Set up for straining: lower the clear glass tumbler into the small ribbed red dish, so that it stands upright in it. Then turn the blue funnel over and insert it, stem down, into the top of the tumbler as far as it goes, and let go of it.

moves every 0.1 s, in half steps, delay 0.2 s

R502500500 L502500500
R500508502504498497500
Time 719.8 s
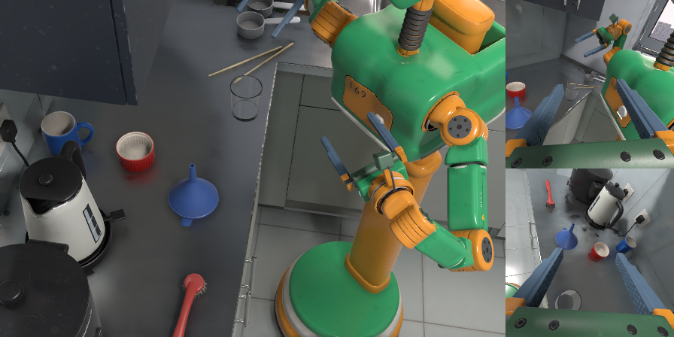C553 R515732525442556440419468548080e554748575 L555722446469514594587464534080e608749400

R497518507507494495500
R488534512511490490500
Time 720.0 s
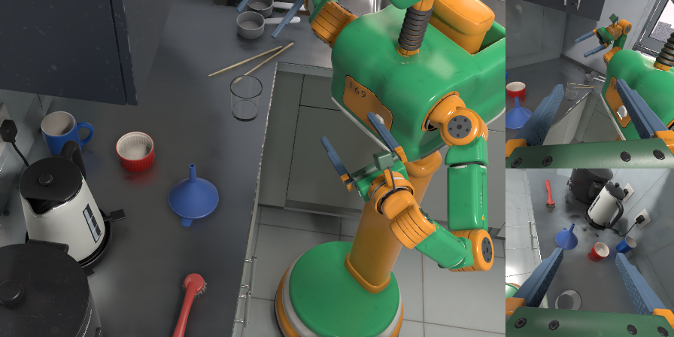C553 R515733525443557440418468547080e554748575 L555722446469514594587464534080e608749400

R479550518516486485500
R465564522519484481500e508500501
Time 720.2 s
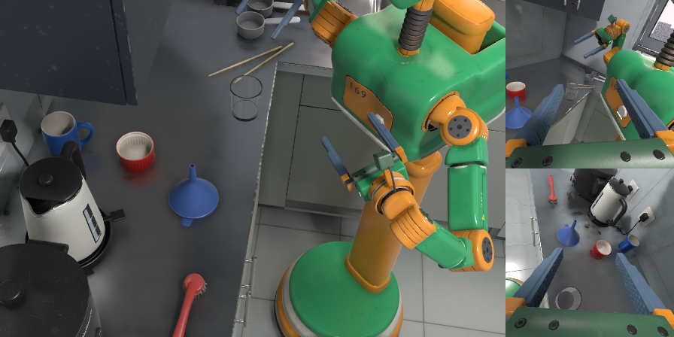C553 R514736527447561440415469543080e554749574 L555722446469514594587464534080e608749400

R452574526519482479500e519486507
R444582529517482479500e510478509
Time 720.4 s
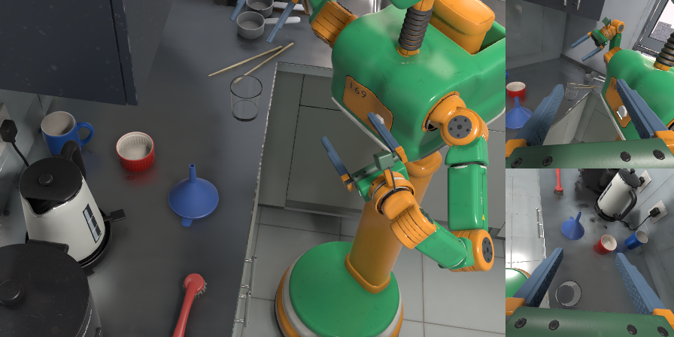C553 R512741528453566441412471538080e553750574 L555722446469514594587464534080e608749400

R440584532515482479500e494468511
R440586532513482480500e477466510
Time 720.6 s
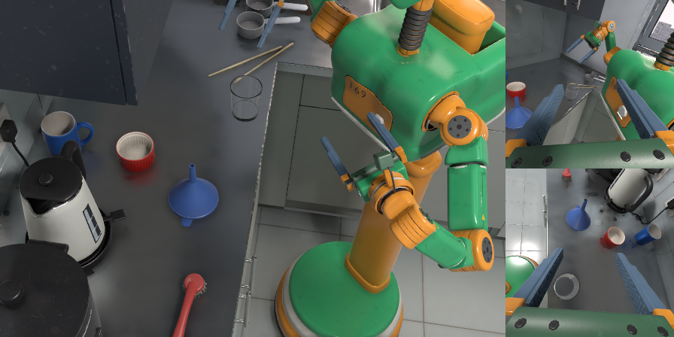C553 R506749531464573442407477529080e555748575 L555722446469514594587464534080e608749400

R440586532511482482500e458472505
R445586533509478482500e445482497
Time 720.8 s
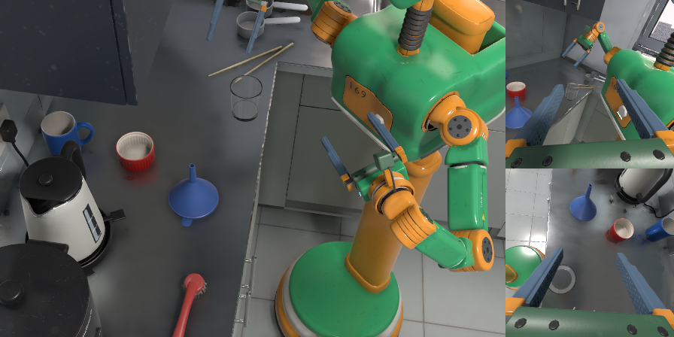C553 R499758534475578443404484521080e554745576 L555722446469514594587464534080e608749400

R451588534505476483500
R465586534501474484500
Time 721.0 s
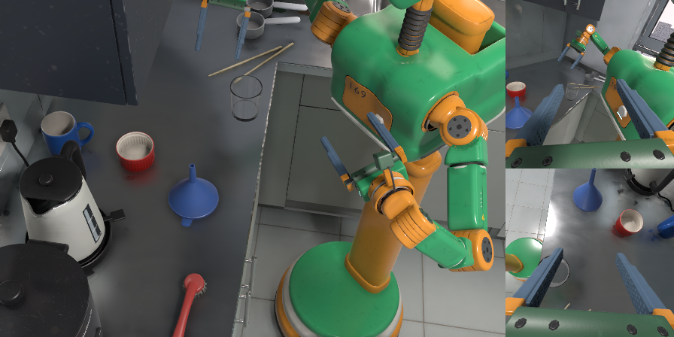C553 R492770538488582444401493511080e546741576 L555722446469514594587464534080e608749400

R481582534496470487500
R501572532490468491500
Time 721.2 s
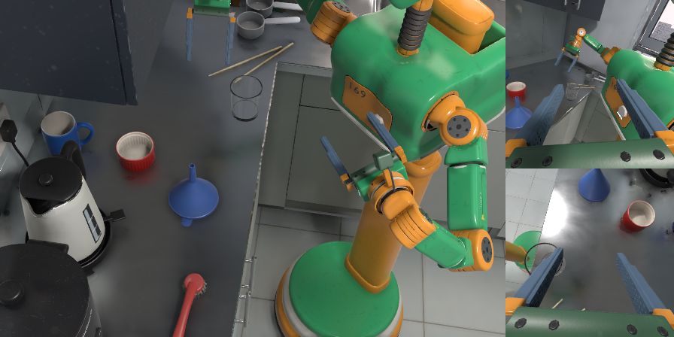C553 R488779542500582443400500501080e539739575 L555722446469514594587464534080e608749400

R523558531489468494500
R545544527488470498500
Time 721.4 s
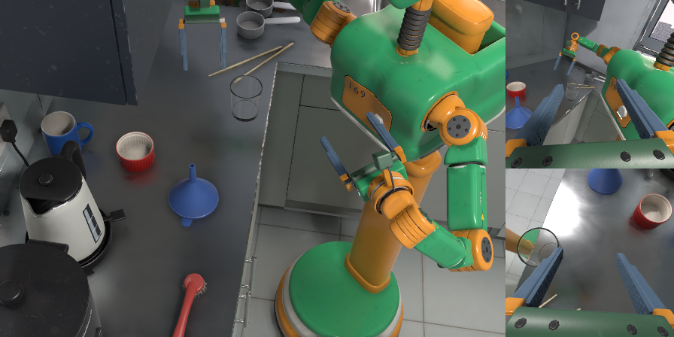C553 R487785544509581441400504491080e535738573 L555722446469514594587464534080e608749400

R561534524484470503500e491494495
R570526519482472503500e504494501
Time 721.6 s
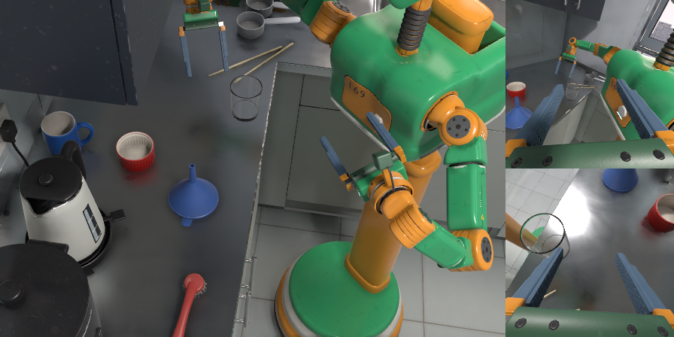C553 R490791547518577439402506479080e530736571 L555722446469514594587464534080e609749400

R571518513486476502500e518494509
R560512504488482504500
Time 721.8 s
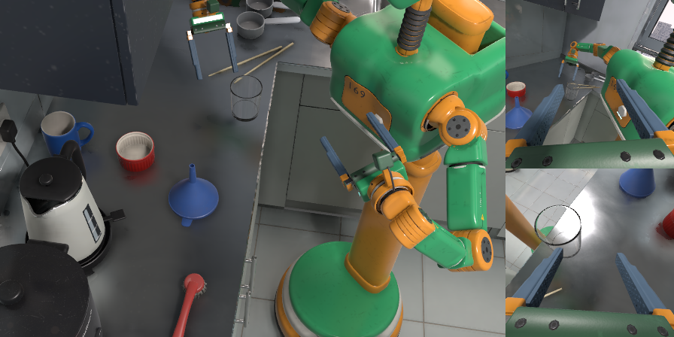C553 R499795550526572436406504466080e529736571 L555722446469514594587464534080e609749400

R544512497492488503500
R526508496496494501500
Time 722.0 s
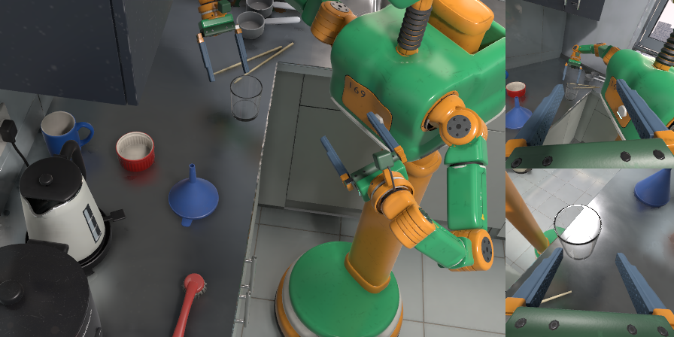C553 R505797551529570435408502461080e530736571 L555722446469514594587464534080e608749400

R512504498
hold
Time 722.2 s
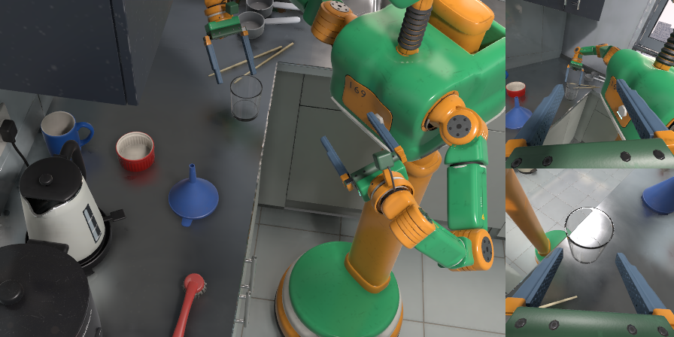C553 R508798550531568434409499457080e533736573 L555722446469514594587464534080e608749400

hold
hold
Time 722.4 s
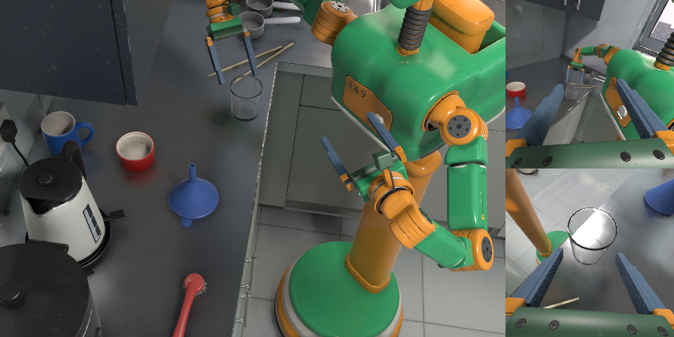C553 R509798550531568434410500457080e534736573 L555722446469514594587464534080e608749400

hold
hold
R506498499
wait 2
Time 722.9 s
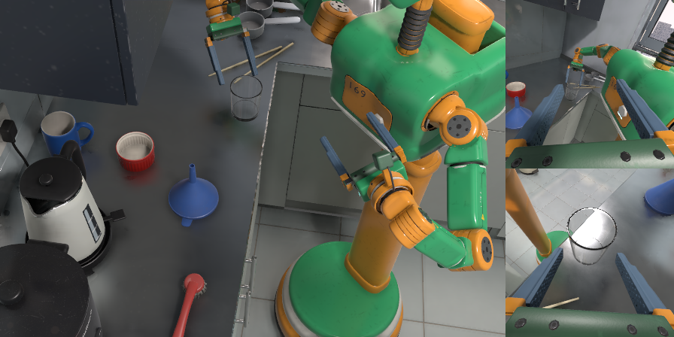C553 R509798550531568434410500457080e534736573 L555722446469514594587464534080e608749400

hold
R507512491
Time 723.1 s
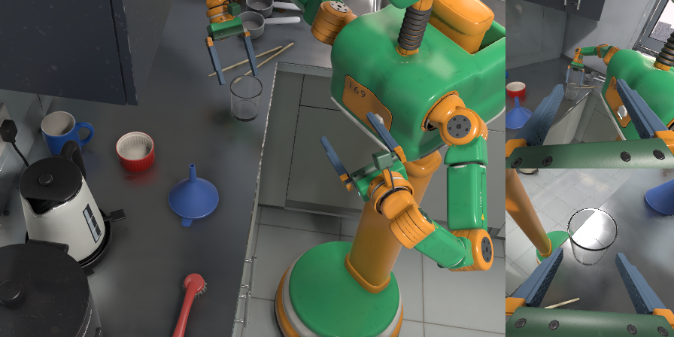C553 R509798550531568434410500457080e534736573 L555722446469514594587464534080e608749400

R511524478500502500500
R517530467500504500500
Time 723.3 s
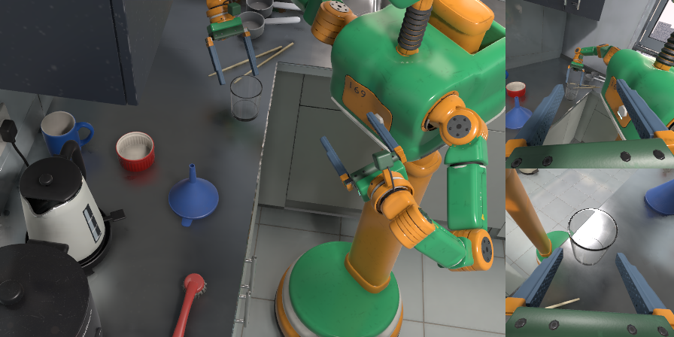C553 R509798550531568434410500457080e535736573 L555722446469514594587464534080e608749400

R521528458500506500500
R521520458
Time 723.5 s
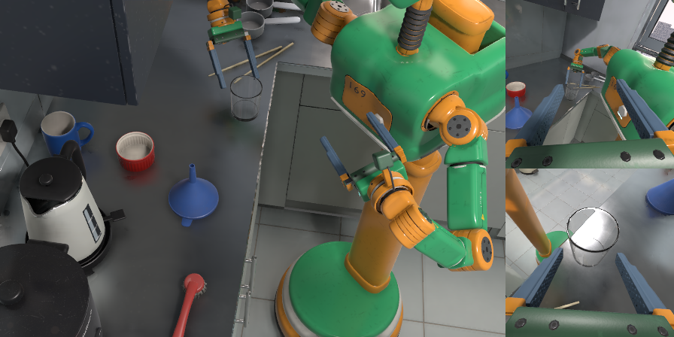C553 R510802547531568433409500458080e536737574 L555722446469514594587464534080e608749400

R518510463
R514504471
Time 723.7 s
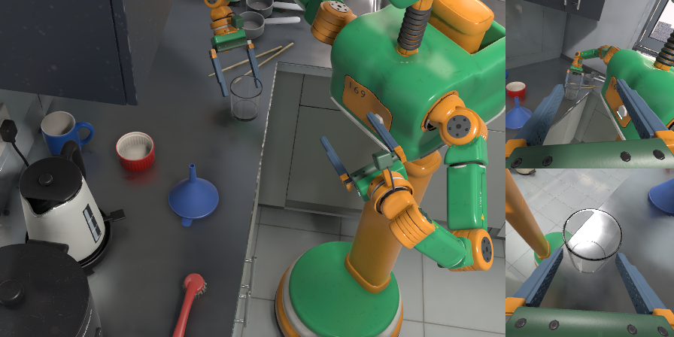C553 R513805543530568433408500460080e539738575 L555722446469514594587464534080e608749400

R511500480
R507500491
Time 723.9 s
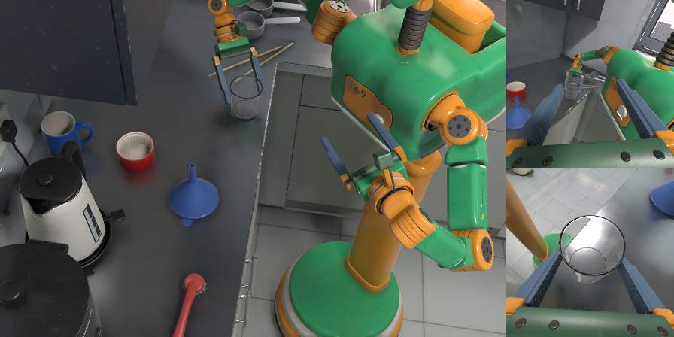C553 R514805540530568433408500460080e540738575 L555722446469514594587464534080e608749400

R504500497
hold
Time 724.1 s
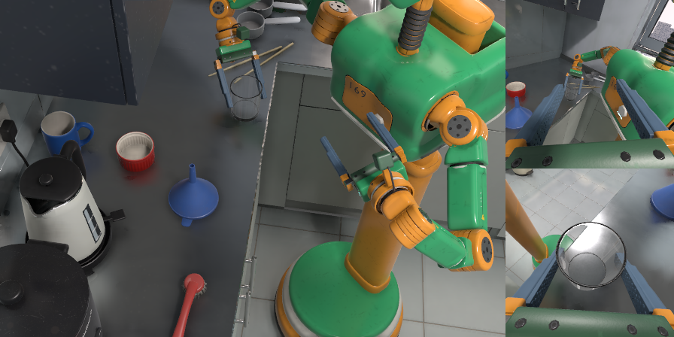C553 R515806537529568433408500460080e541737575 L555722446469514594587464534080e608749400

hold
R504498499500502500460
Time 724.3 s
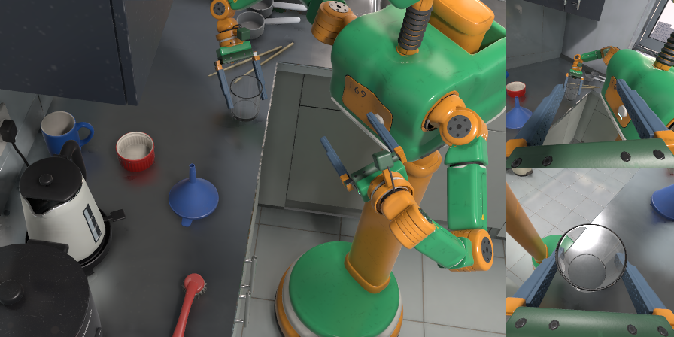C553 R515806537529568433408500460080e541737575 L555722446469514594587464534080e608749400

R504498499500502500460
R502498500500500502490
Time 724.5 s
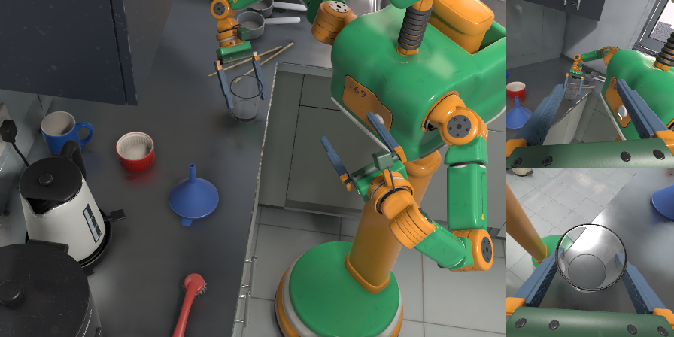C553 R515806537529568433408500460078e541737575 L555722446469514594587464534080e608749400

R502500500500500502490
R502490500500500500490
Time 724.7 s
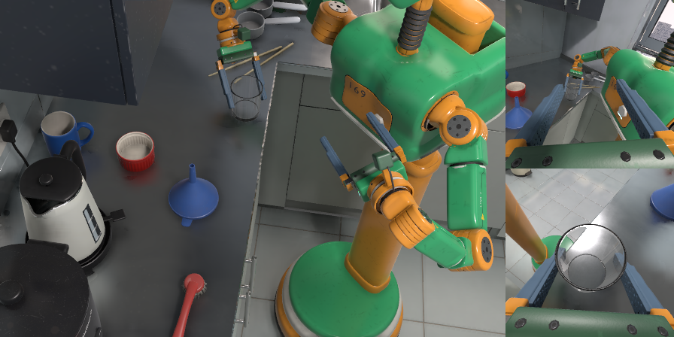C553 R515806537529568432408500461076e541737576 L555722446469514594587464534080e608749400

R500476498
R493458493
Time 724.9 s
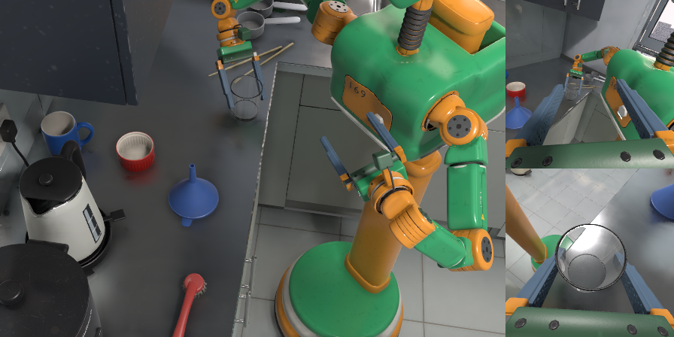C553 R515805537528568432408500461076e542737576 L555722446469514594587464534080e608749400

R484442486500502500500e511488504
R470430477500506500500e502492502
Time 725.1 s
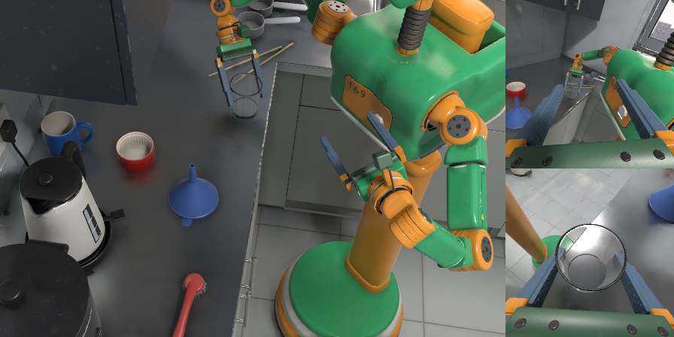C553 R514801536529568433408500461077e542736576 L555722446469514594587464534080e608749400

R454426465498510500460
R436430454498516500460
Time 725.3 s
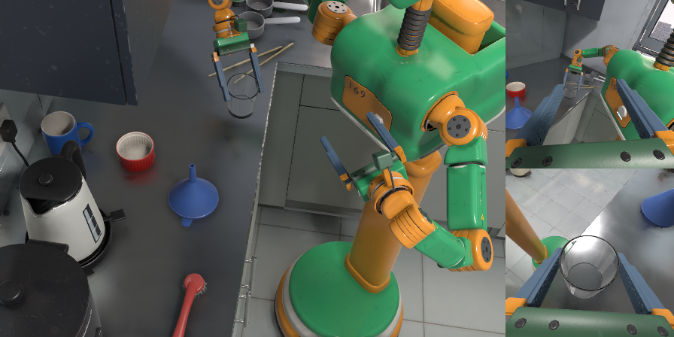C553 R512796535528569433408500462078e543735576 L555722446469514594587464534080e608749400

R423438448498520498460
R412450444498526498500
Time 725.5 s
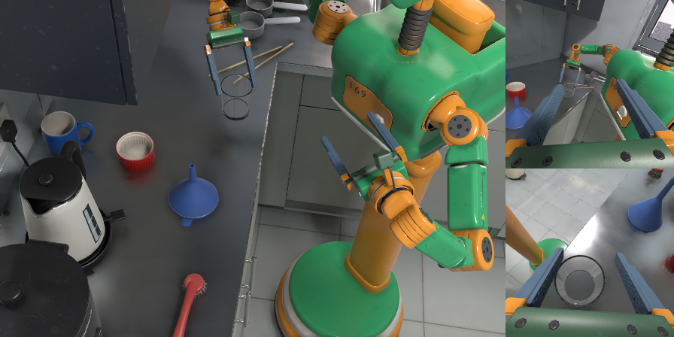C553 R504787530523569432405500467078e540733576 L555722446469514594587464534080e608749400

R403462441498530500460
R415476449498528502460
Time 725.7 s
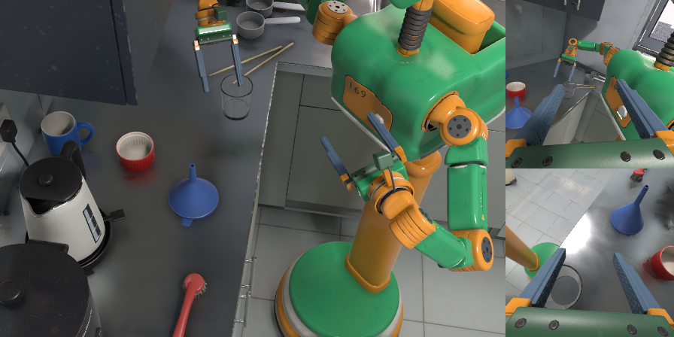C553 R495781524519569430403501475051e534732574 L555722446469514594587464534080e608749400

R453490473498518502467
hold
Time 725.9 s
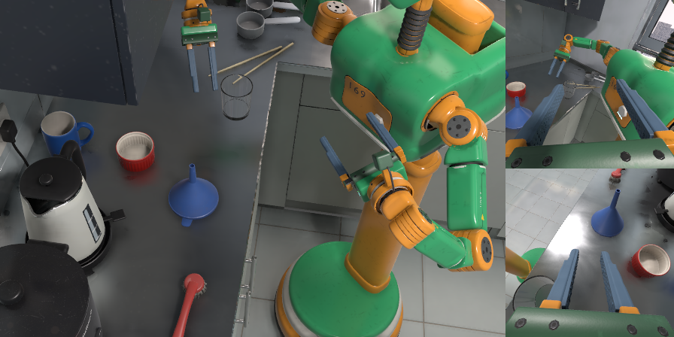C553 R485779518512569428401501485012e529731571 L555722446469514594587464534080e608749400

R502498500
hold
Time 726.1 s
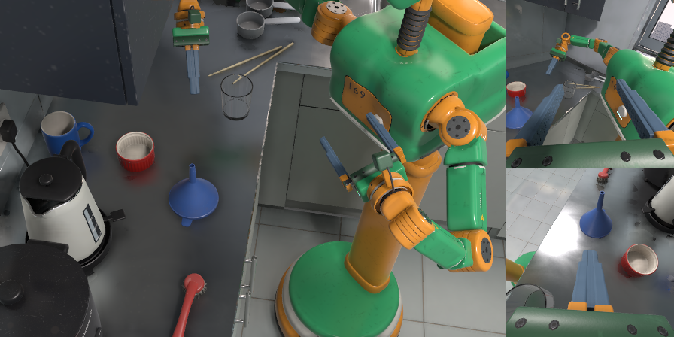C553 R483779517509568428401501488000e529731571 L555722446469514594587464534080e609749400

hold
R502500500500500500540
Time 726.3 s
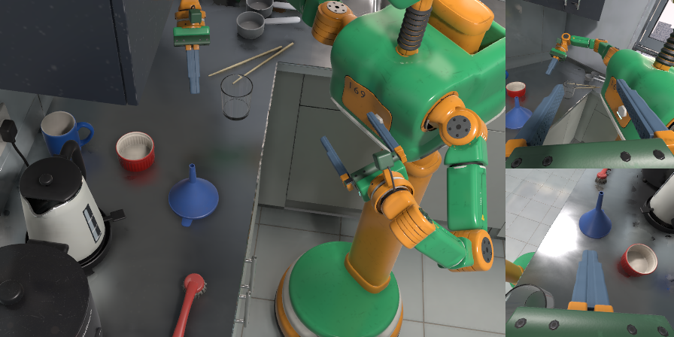C553 R484778517509568427401500488000e529731571 L555722446469514594587464534080e609749400

R510502509494500499540
R519506519487502496540
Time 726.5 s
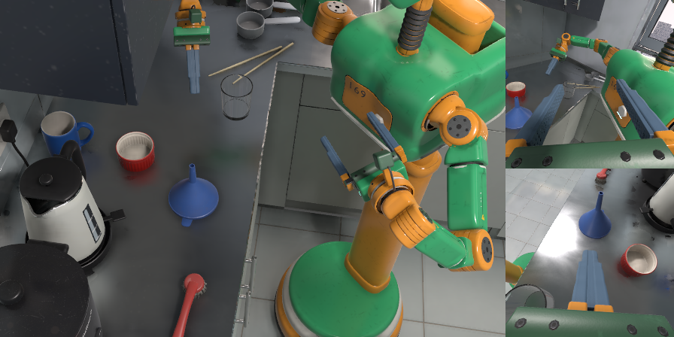C553 R483778517509568427401500488010e529731571 L555722446469514594587464534080e608749400

R529508538483504493540
R535508553479504493530
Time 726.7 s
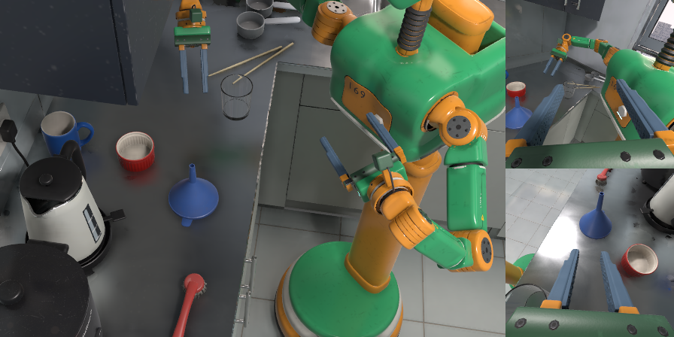C553 R485779519509565424401501489050e530731572 L555722446469514594587464534080e608749400

R542510568478506491500
R545512576480508491500
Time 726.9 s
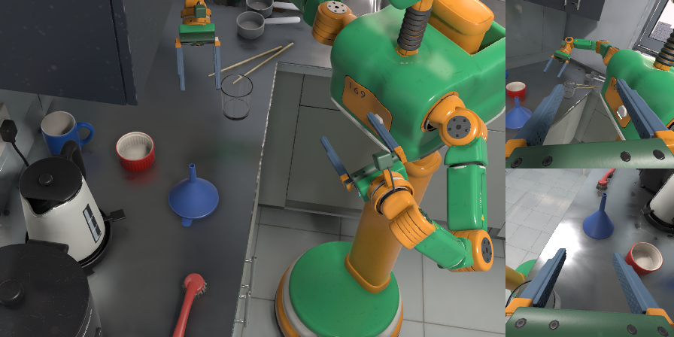C553 R487780523510560421401503490079e531732572 L555722446469514594587464534080e608749400

R547516577485510492500
R549518577489512496500
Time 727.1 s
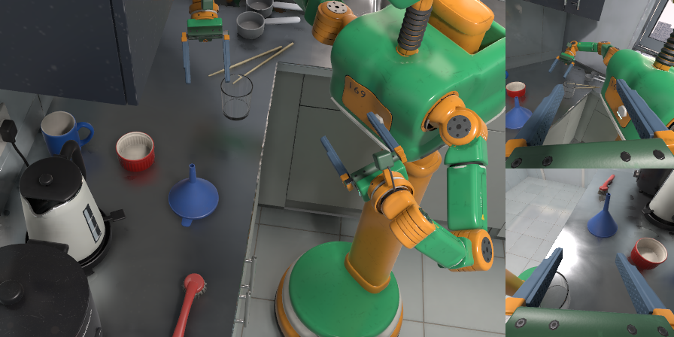C553 R493781532509552415400506493080e535733574 L555722446469514594587464534080e608749400

R551524575493518497500
R552530568500522500500
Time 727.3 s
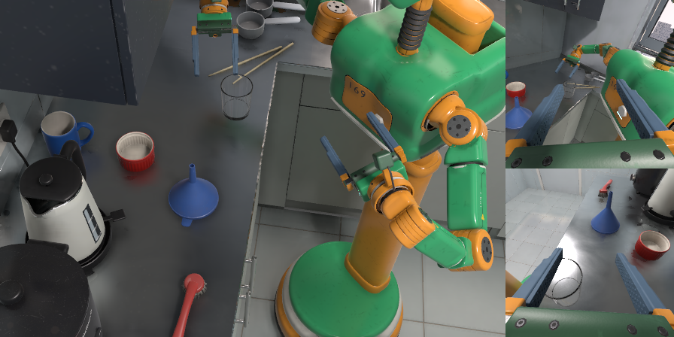C553 R497783541506548412400507498080e538734575 L555722446469514594587464534080e608749400

R552538554507526503500
R547544537511528504500
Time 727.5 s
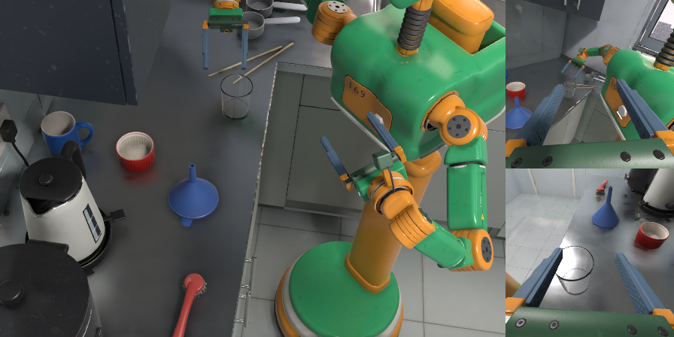C553 R503786548498547412400507506080e543736576 L555722446469514594587464534080e608749400

R535542518511524506500
R523538504511518506500
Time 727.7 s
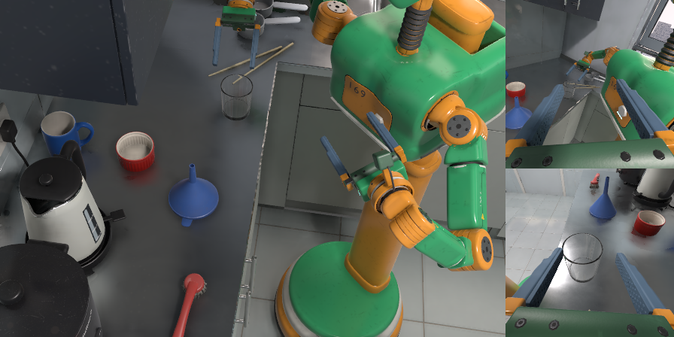C553 R507791553488549414402505517080e551736578 L555722446469514594587464534080e608749400

R513532496511512504500
R507526493506508501500
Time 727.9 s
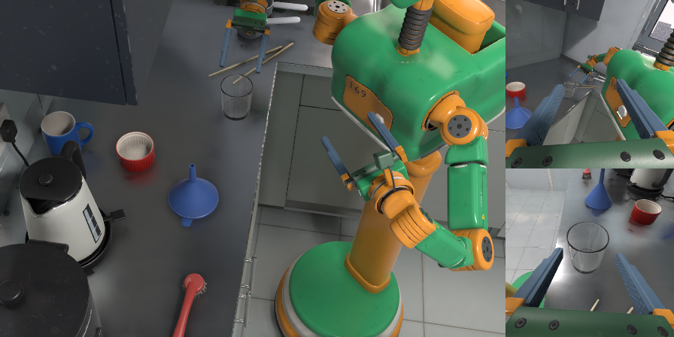C553 R510794553482551416403502523080e555736578 L555722446469514594587464534080e608749400

R503514493
hold
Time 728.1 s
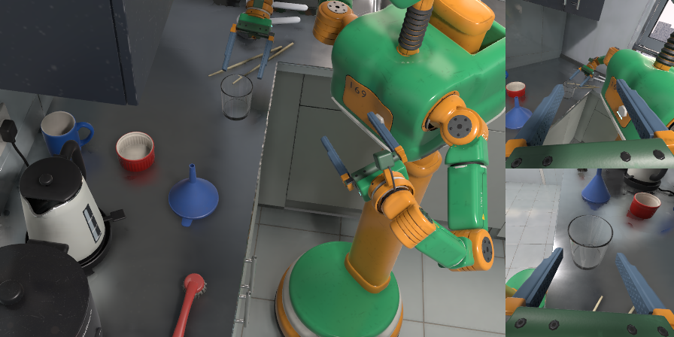C553 R511797553478554419404500527080e559737578 L555722446469514594587464534080e608749400

R502500500502500500500
hold
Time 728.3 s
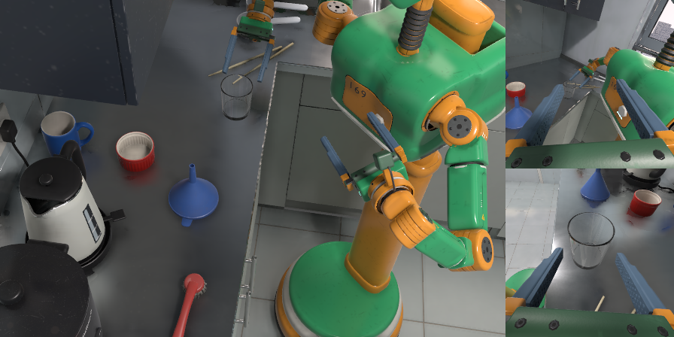C553 R511798552477554419404500527080e560737578 L555722446469514594587464534080e608749400

hold
R498508490
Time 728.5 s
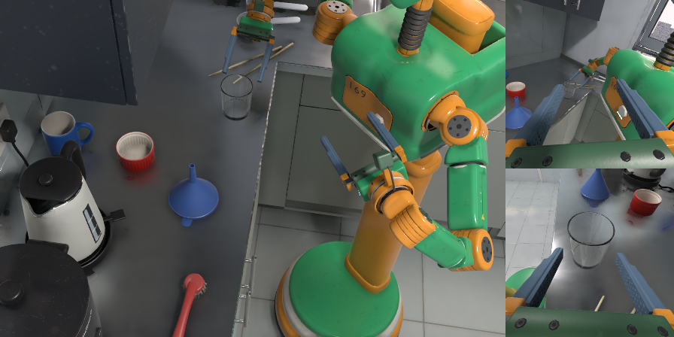C553 R511798552477554419404500528080e560737578 L555722446469514594587464534080e608749400

R497518480
R495524470
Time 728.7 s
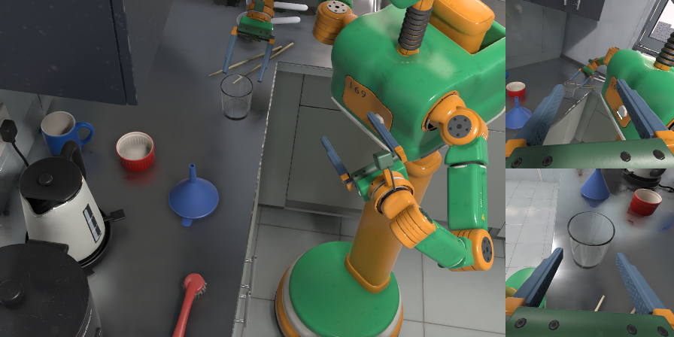C553 R511799552477554419404500527080e560737578 L555722446469514594587464534080e608749400

R492524465
R489520459
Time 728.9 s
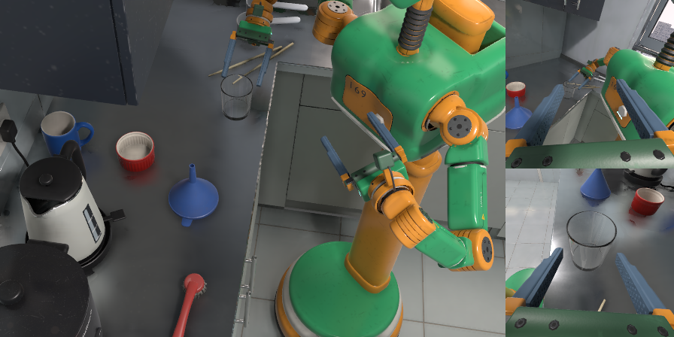C553 R510801550477554419404500527080e560738577 L555722446469514594587464534080e608749400

R489514457
R492508461
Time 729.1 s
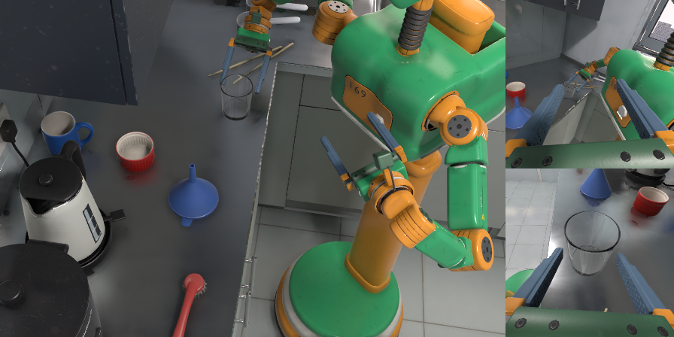C553 R509803546477554419404500527080e560739577 L555722446469514594587464534080e608749400

R493504469
R494502477
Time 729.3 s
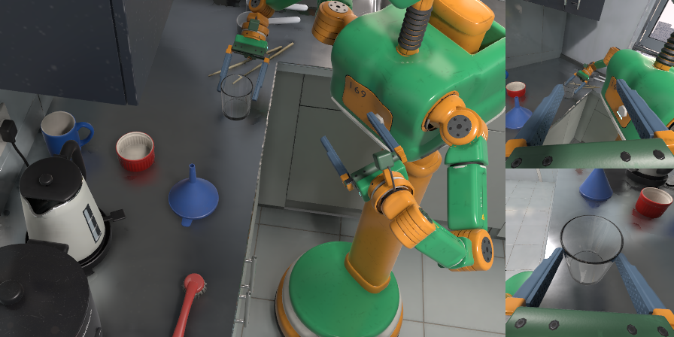C553 R508805541477554419404500527080e560740577 L555722446469514594587464534080e608749400

R497500484
R501500492
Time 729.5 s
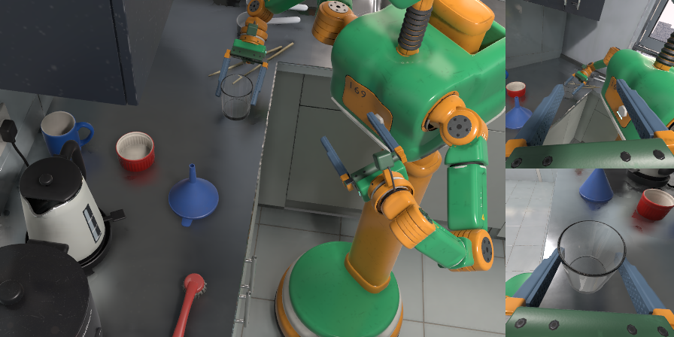C553 R507805538477554419404500527080e559740577 L555722446469514594587464534080e608749400

hold
hold
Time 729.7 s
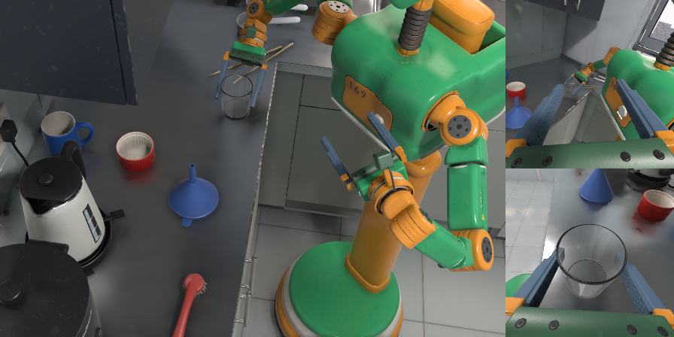C553 R506805536477554419404500527080e559740577 L555722446469514594587464534080e608749400

R502500500500500500460
R502500500500500500460
R502500500500500500460
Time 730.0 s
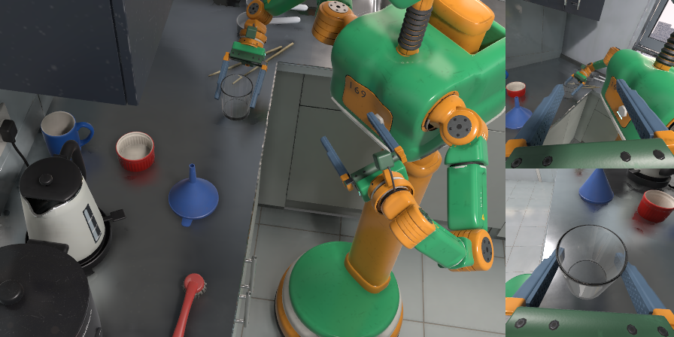C553 R506805536477554419404500528080e559740577 L555722446469514594587464534080e608749400

R502500500500500500490
R500496500500500500490
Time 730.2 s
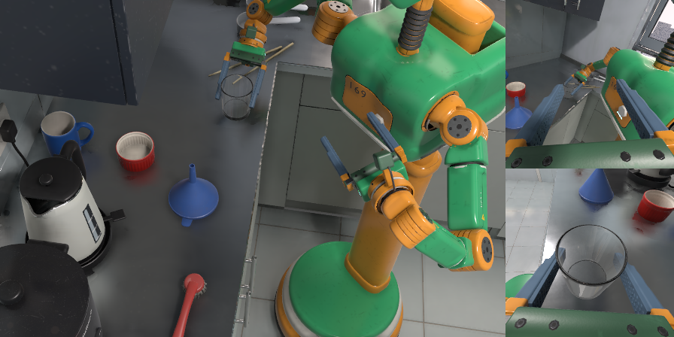C553 R506805536477554419404500528077e559740577 L555722446469514594587464534080e608749400

R497486496500502500490
R490472491500506500500
R475464482500512500500
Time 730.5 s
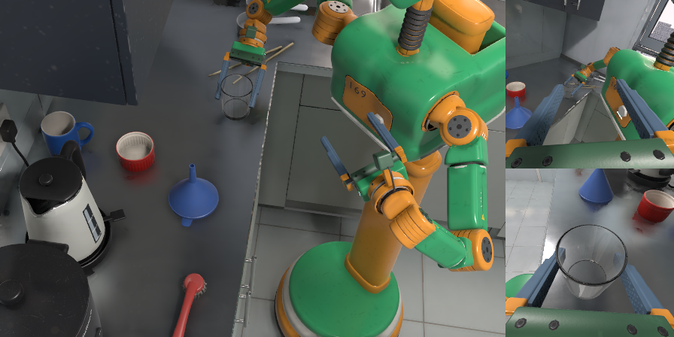C553 R506805536477555419404500528077e559740577 L555722446469514594587464534080e608749400

R457462473498518500500
R439468461498526500500
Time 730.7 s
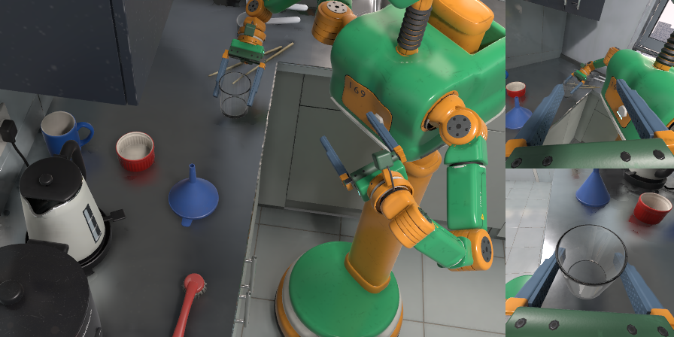C553 R504802535475555420405500530077e560738577 L555722446469514594587464534080e608749400

R423474452500532500500
R414478447500536500500
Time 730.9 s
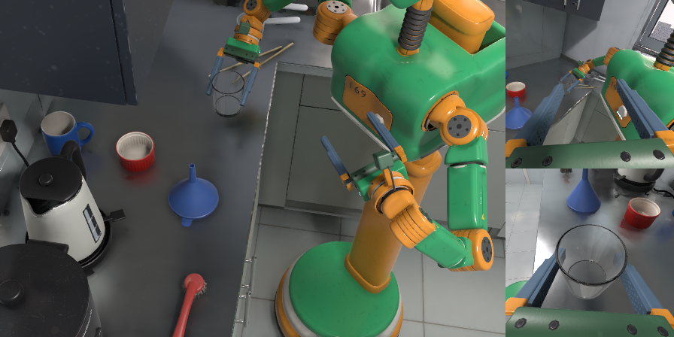C553 R497798530467555423408500540077e559735578 L555722446469514594587464534080e608749400

R412482446498538500500
R410484446498538500500
